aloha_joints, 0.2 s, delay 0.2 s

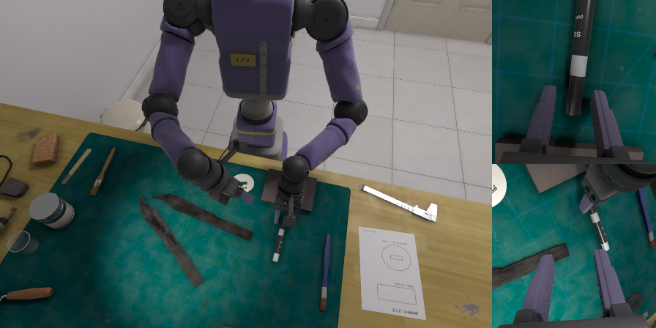R joints 56 18 -47 80 -109 88 -113, 404 4 151, -6 51 -86, 39 80 45, 36. L joints 32 29 -48 93 24 -70 36, 409 116 25, 42 -6 -91, -15 -99 -1, 32. Torso joints 370. Camera 687 71 788, -51 -9 -86, -12 99 -4
[0.554, 0.513, -0.840, 1.617, 0.426, -1.223, 0.624, 0.47, 0.976, 0.306, -0.820, 1.399, -1.897, 1.533, -1.976, 0.53, 0.370]

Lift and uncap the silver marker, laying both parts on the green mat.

[0.549, 0.502, -0.845, 1.580, 0.415, -1.191, 0.619, 0.00, 0.976, 0.306, -0.820, 1.399, -1.897, 1.533, -1.976, 0.53, 0.370]
